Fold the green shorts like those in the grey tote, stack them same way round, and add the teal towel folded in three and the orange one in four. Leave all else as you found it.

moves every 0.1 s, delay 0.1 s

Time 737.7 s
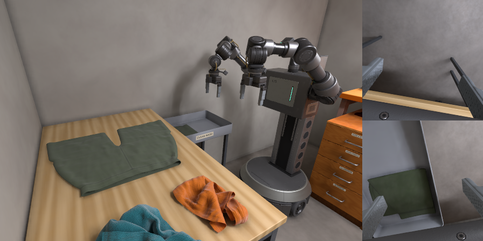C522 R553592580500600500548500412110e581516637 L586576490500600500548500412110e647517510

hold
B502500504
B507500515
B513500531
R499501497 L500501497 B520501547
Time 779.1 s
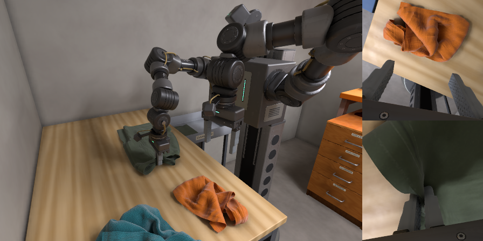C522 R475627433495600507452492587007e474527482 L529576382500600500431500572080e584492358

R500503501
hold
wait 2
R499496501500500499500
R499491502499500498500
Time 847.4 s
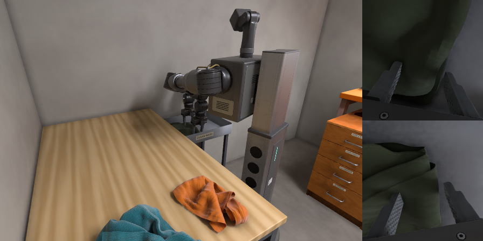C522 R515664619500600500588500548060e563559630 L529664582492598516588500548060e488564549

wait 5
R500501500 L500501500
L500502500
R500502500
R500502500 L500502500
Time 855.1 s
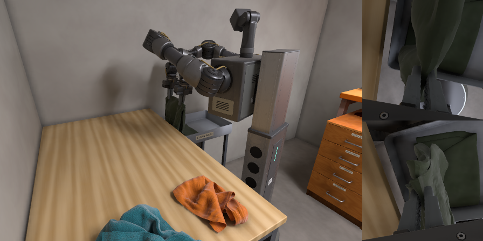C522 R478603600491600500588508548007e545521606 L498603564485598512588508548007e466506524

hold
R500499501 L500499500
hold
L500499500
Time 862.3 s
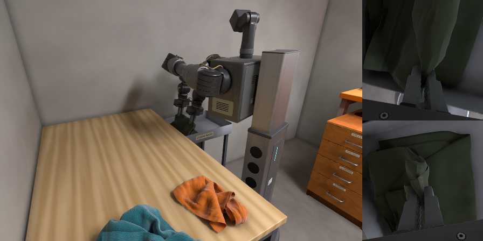C522 R499645611486599496587514547007e560547629 L519645574480598509587514548007e489540551

R515517508501500499500 L515517508
R514516507 L514516507
R513515507 L513515507
R513515508 L513514507e509521503
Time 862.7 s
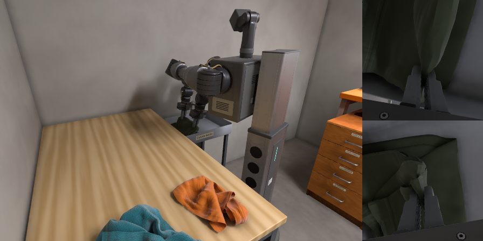C522 R504651613487599497587513548007e563550631 L524651577480598509587513548007e492546553

R512514507 L513514507e506526501
R511514506 L512514506e507522501
R510513505 L510513505e509515502
R509511506 L509511505e508508502
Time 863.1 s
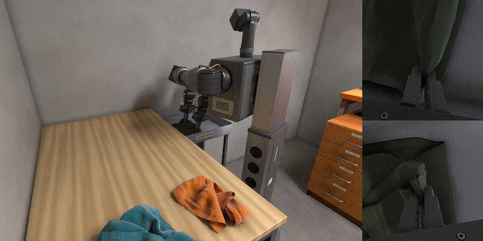C522 R509657616487599497587513548007e567554634 L530657579480598509587513548007e497556554

R509510505 L508510505
R507509504 L508509504
R506509503 L507509503
R505508503 L506508503e503512499
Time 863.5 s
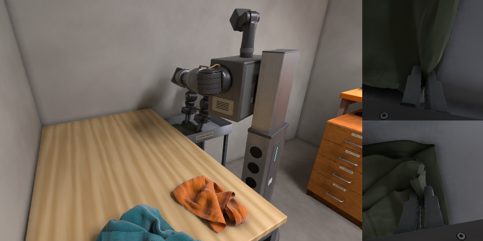C522 R512661618487599497587513548007e569557635 L533661581480598509587513548007e501559555

R505507503 L506507502e499515497
R504507503 L505507502e499514497
R503504502
hold
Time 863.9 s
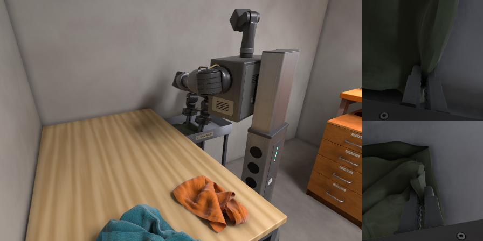C522 R514664619487599497587513548007e571558636 L534663582480598509587513548007e501564554

hold
R500500500
hold
R500500500500500499503 L501500500501500499510
L501500500501500499503
R500499500500500499513 L500500501501500499513
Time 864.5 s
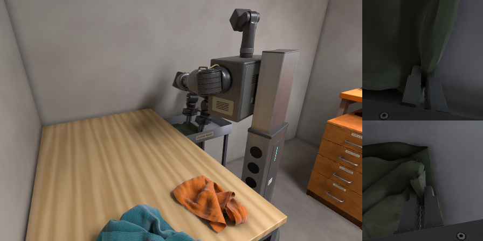C522 R514664619487599497587513548007e570559636 L534663582481598509587512548011e501564554

L499500501500500499500
R499499499501499500510 L500499500500500499512
R499499499 L500499500
R500495499500500499500 L500496500
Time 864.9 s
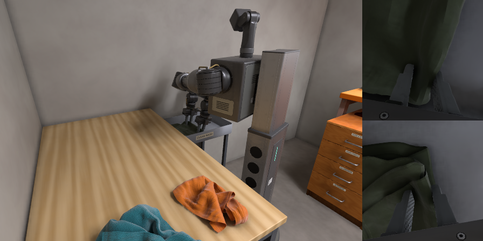C522 R514663619488599497587512548030e570558635 L535663582482598510587511548030e500564554

R501490500500500498500 L499490499501501499500
R500481500500500497505 L498479498501501498505
R499473500500500497500 L497469497501500498500
R499467499500500497500 L497461497
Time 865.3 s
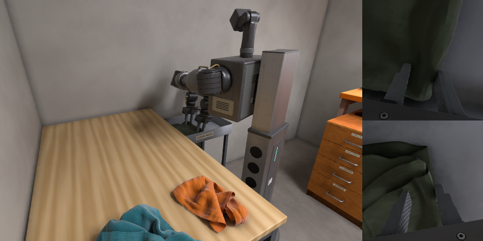C522 R514658619490600497587510548035e569553635 L534658582484598511587509548035e497559553

R500465499500500497500 L496456496501500499500e490456500
R500467500500500497505e497473499 L496455495501500498505e489453498
R499472499500500497500 L494456493e488456495
R498478499 L492460491500499498500e487461492
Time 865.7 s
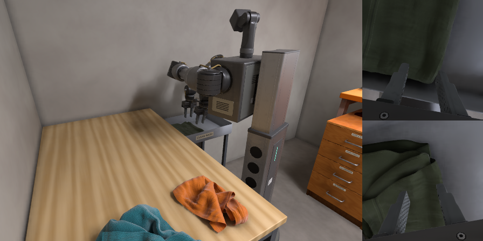C522 R514645619494600497587507548040e568543635 L532640580486598513587507548040e492542552

R497485497501500498500 L489465489500498498500e484463489
R497489497501500498503 L485467484499497497503e478465484
R495490495 L480466479499497497500e473465479
R493492494 L474466473499497497500e469463473
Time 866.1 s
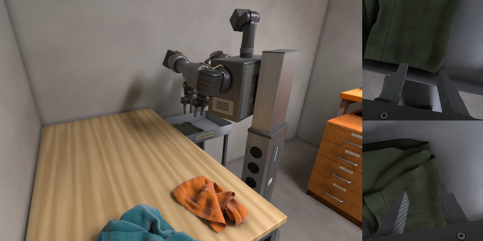C522 R513639618497600498588504548043e566540633 L527626575489599512586504551043e484527546

R492492492501500499500 L470468469499497497500
R491493491501500498503 L467469466498496497504
R491493490 L465470464498496497500
R490494489 L462471463499496497500
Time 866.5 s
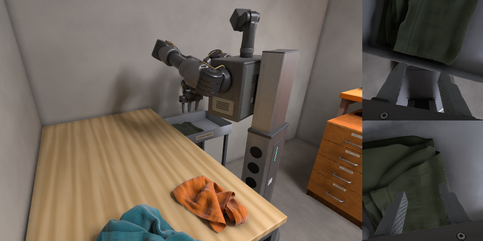C522 R509636615499600499588502548046e562538630 L515613563492599510584501554047e469516532

R490495489501500499500 L461473462499497497500
R489497488501500499504 L462476463499497497503e466481443
R489498487501500499500 L463477465499497498500e470483442
R490499486 L464480468498496498500e474488443
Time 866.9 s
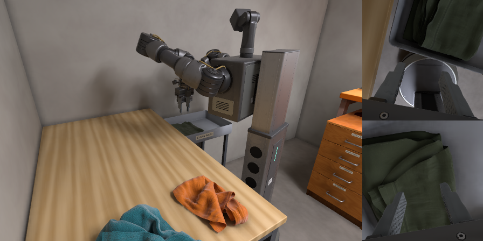C522 R505634610500600500588500548050e557537626 L500602548496599510581498558050e454508509

R490500485 L465482470498495498500e478493445
R490502482 L464484470497494498504e483492445
R490504479 L464484470497494499500e489486445
R491505475500500500503 L463485470498494499500e494488446
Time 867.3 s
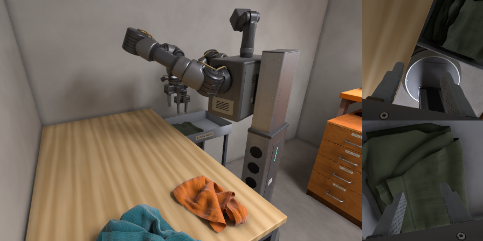C522 R501635603500600500588500548050e552538621 L485595536498600507577497564054e447504487

R491506473 L463485471498494499500e494494448
R491508470500500500504 L463487470497494499504e497495451
R490510468 L462489470497494499500e501494453
R491510466 L461490471498494499500e501498456
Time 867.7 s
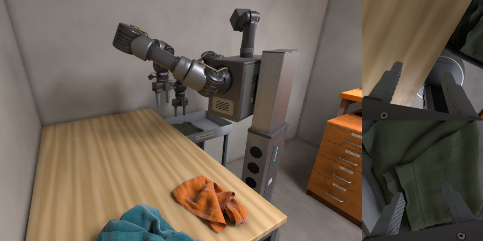C522 R498637594500600500588500548054e547540616 L472590525499600504572498569058e445503471

R491511464 L460491471498494499500e500505459
R492509470 L468494476498495499500
R496506484 L484498487
L496499497499499501503
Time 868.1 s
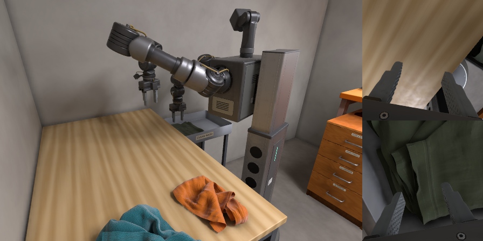C522 R494641580500600500588499548054e541545606 L456587513502600501566498575058e445504453

R501500502
hold
L500500500
hold
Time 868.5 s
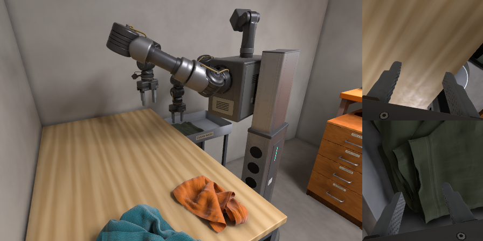C522 R494641580500600500588500548054e541545606 L456586513501600501566499575061e445504454

hold
hold
hold
hold
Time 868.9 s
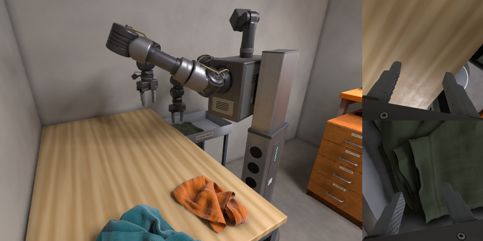C522 R494641580500600500588500548054e541545606 L456586513501600501566499575061e445504454

hold
hold
L500500501
hold
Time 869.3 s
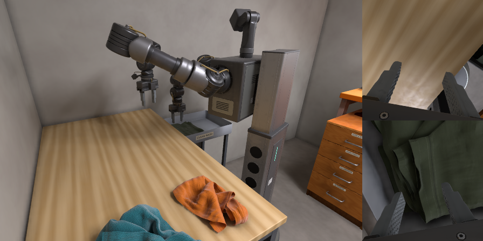C522 R494641580500600500588500548054e541545606 L456587513501600501566499575061e445504454

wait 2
L500500500
R500502499
R500505498
R500506498
R500506498
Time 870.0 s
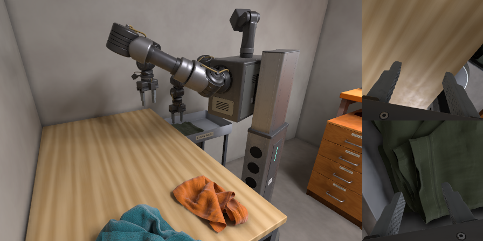C522 R493643579500600500588500548054e541546606 L456587514501600501566499575061e445504454

R500506498500500500503
R501506498
R501505498
R500505498
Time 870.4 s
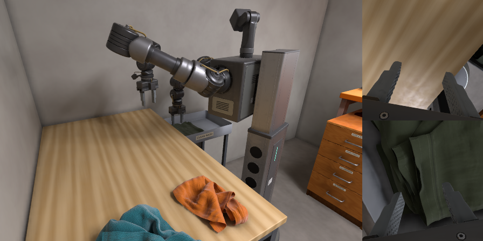C522 R494645579500600500588500548057e540548605 L456587514501600501566499575061e445504454

R500506498
R500506498
R500506498
R500506498
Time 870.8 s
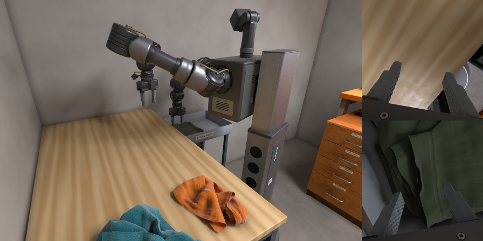C522 R493647578500600500588500548057e540550604 L456587514501600501566499575061e445504454

R500506498
R500505498
R500505498
R500506498
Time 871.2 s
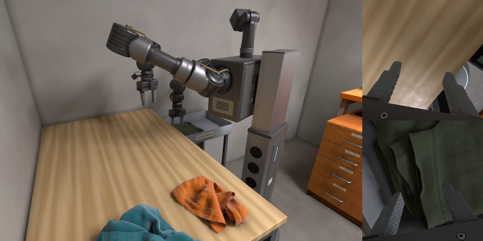C522 R493650577500600500588500548057e539551604 L456587514501600501566499575061e445504454

R500506498
R500506498
R500505499
R500505499
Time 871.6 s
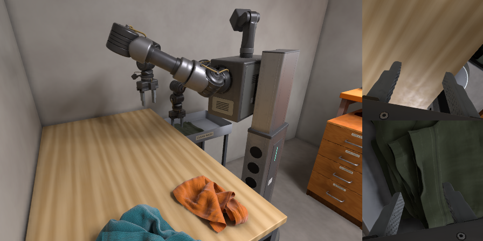C522 R493652576500600500588500548057e539553603 L456587514501600501566499575061e445504454

R500505498
R501506498
R501506498
R500506498
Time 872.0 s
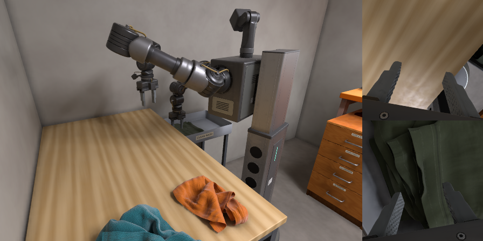C522 R493654576500600500588500548057e539555602 L456587514501600501566499575061e445504454

R500506498
R500506498
R500506498
R500505498
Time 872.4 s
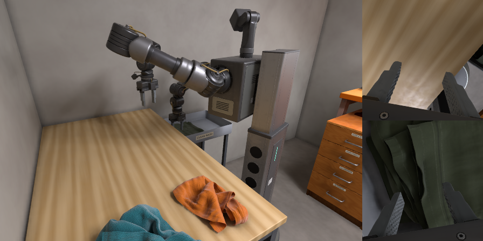C522 R493657575500600500588500548057e538557601 L456587514501600501566499575061e445504454

R500505498500499500503
R500506498
R500506498
R500506498
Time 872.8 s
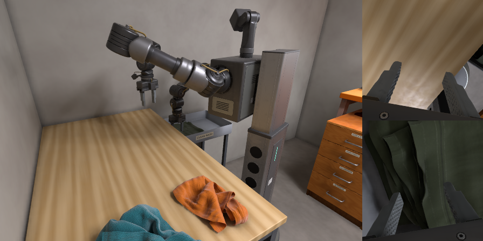C522 R493659574500600500587499549060e538559600 L456587514501600501566499575061e445504454

R500505498
R500506498
R500506498
R501506498
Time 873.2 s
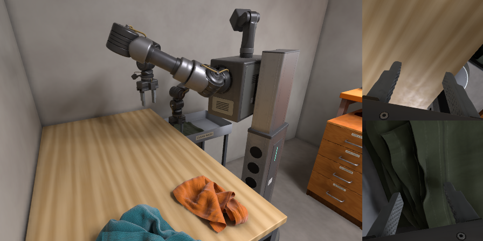C522 R493662573500600500587500549060e538561599 L456587514501600501566499575061e445504454

R500505498
R500506498
R500506498
R500506499
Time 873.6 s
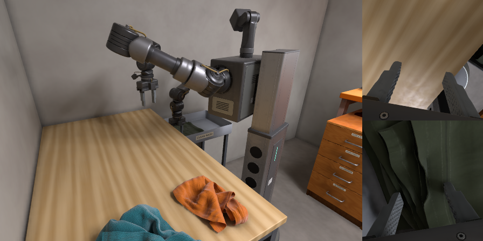C522 R493664572501600500587499549060e538562598 L456587514501600501566499575061e445504454

R500505499
R500505498
hold
hold
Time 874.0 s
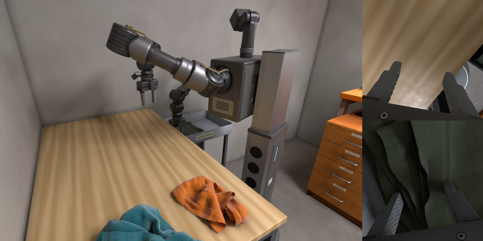C522 R493666572500600500587499549060e538564597 L456587514501600501566499575061e445504454

hold
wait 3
R501500500499500500493
R502500501499500500490
R502500502500501500490
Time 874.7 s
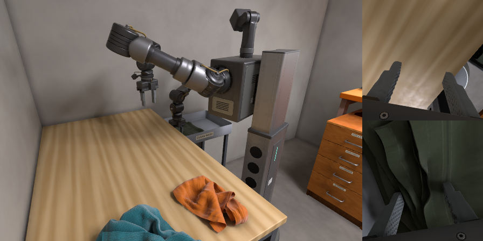C522 R494666572501600500587500549050e538564597 L456587513501600501566499575061e445504454

R502500501500501501490
R502500501
R502500501500500500492
R502500501
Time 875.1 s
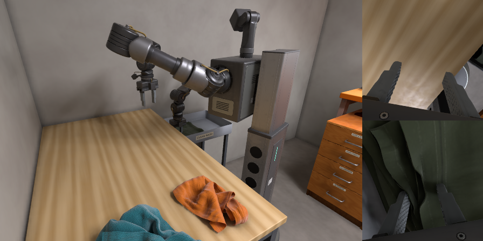C522 R494666572500600500588500548034e538564599 L456587513501600501566499575061e445504454

R502501501500500500494
R503501501
R503500501500500500493
R503500502
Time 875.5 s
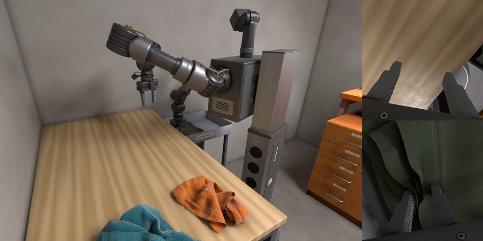C522 R495666573500600500588500548020e539564600 L456587513501600501566499575061e445504454

R502500502500500500493
R502501502
R502501502500500500495
R503501502
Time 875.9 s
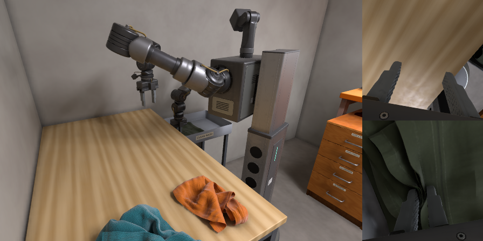C522 R496666573500600500588500548008e539563600 L456587513501600501566499575061e445504454

R503501501500500500495
R503501501
R502501501
hold
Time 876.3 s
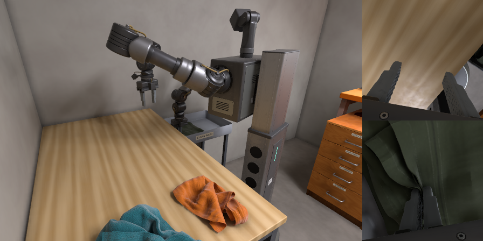C522 R497666574500600500588501548005e540563601 L456587513501600501566499575061e445504454

hold
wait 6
R499495500499500501500
R497490499498500503500
R495489499498500504500
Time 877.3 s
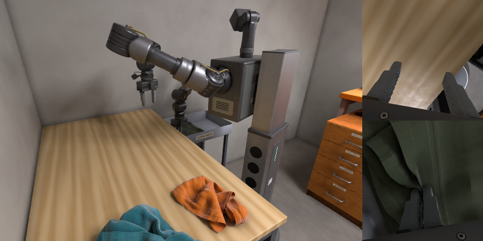C522 R496664574498600499588503548005e541562603 L456587513501600501566499575061e445504454

R494491499498500504500
R491494498497500505500
R490498496497500505500
R488500495497500506500e502500503
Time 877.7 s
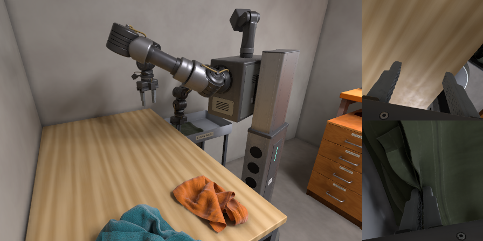C522 R494662573492600496587509548005e542561605 L456587513501600501566499575061e445504454

R487500494497500506500
R486499494496500506500
R487500494496500506500
R488500494497500506500
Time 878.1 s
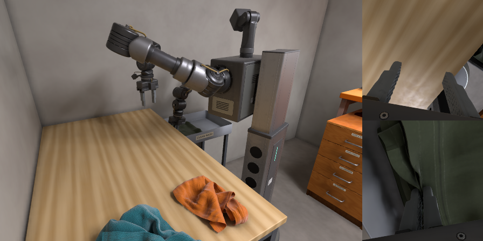C522 R489662571485599491586517548005e542562606 L456587513501600501566499575061e445504454

R491500495497500506500
R494503496 L500500500
R496507498499500502510
R497506498500500500504
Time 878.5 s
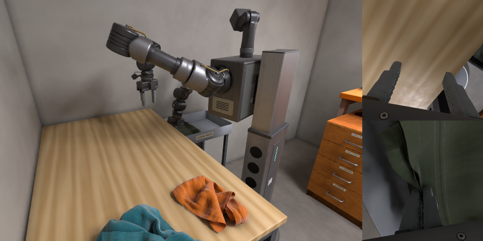C522 R485663569479597488585524547005e544564607 L456587514501600501566499575061e445504454

R497502498500500500510
R497500498
R496500498500500500511
R496500498
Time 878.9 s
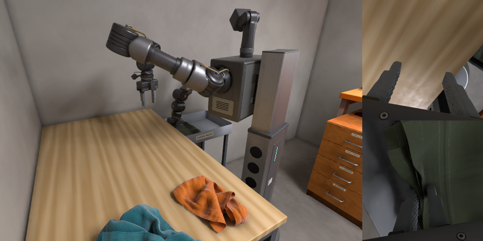C522 R484664568479597488585524547022e542565605 L456587514501600501566499575061e445504454

R495500498
R494500496
R493499495
R493499495
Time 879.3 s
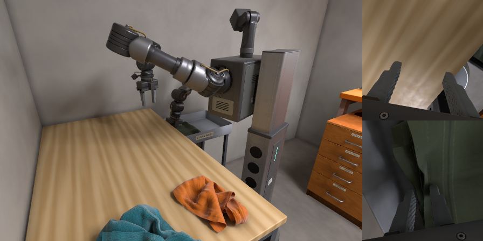C522 R482664567480597488585523547022e541565604 L456587514501600501566499575061e445504454

R494499497500500501503
R497495500500500500500
R502489504501500499500
R506479508501500498500
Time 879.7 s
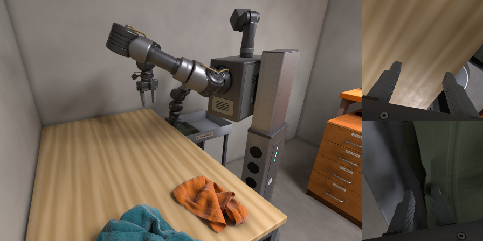C522 R480662567480597489585523547025e540564602 L456587514501600501566499575061e445504454

R508471511501500498503
R509465513501500497500
R509462514501500497500
R507462515501500497500e503468511
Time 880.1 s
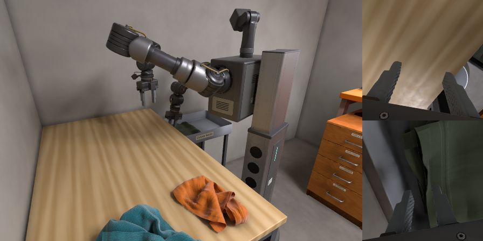C522 R484648572483598490586519547028e542554608 L456587514501600501566499575061e445504454

R505463514501500498512e504468510
R503466513502500497500
R502469513502500497510
R500470514502500497500
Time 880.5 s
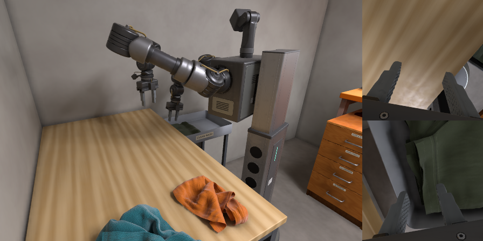C522 R485635577487599492587515548050e543542610 L456587514501600501566499575061e445504454

R499470516502500497510
R497470517502500496500
R496470518501500497510
R495470518501500497500
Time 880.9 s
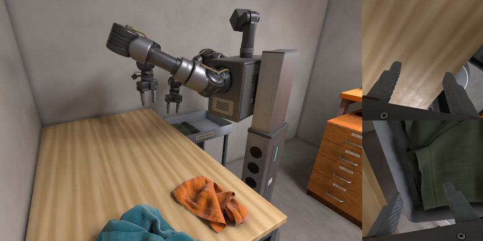C522 R484622584491599495587511548070e544533610 L456587514501600501566499575061e445504454

R494470520502500497510
R493470520502500497500
R492472519502500497500
R495483512
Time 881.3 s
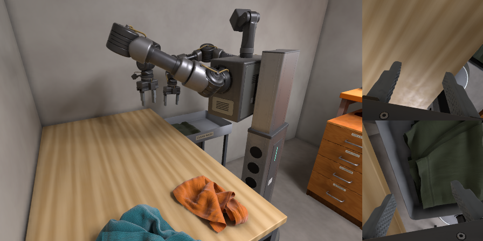C522 R482611591495600497587506548080e543525606 L456587514501600501566499575061e445504454

hold
R500500501
hold
hold
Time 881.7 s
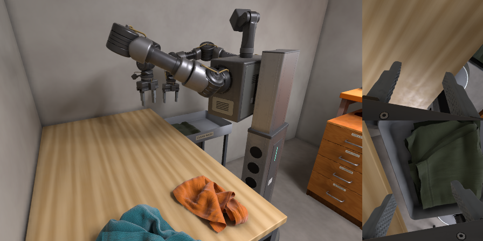C522 R481609593495600497587505548080e543524605 L456587514501600501566499575061e445504454

B500500503
B500500513
B500500529
R500499498 L500500498 B500500544
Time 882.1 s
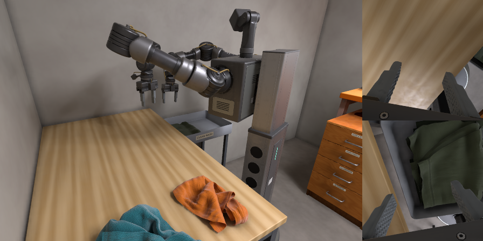C522 R478609589495600497586506551080e539524604 L456587509500600501563499578061e447504449

R499499497 B500500556
B500500565
R500500499 L500500499 B500500572
B500500575
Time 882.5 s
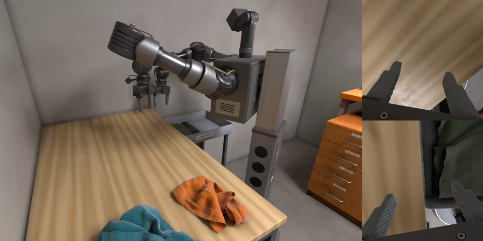C522 R463609567496600496575505566080e521524592 L456587484500600501548499588061e459504424

R500500499 B500500574
B500500570
L501499500 B500500564
B500500554
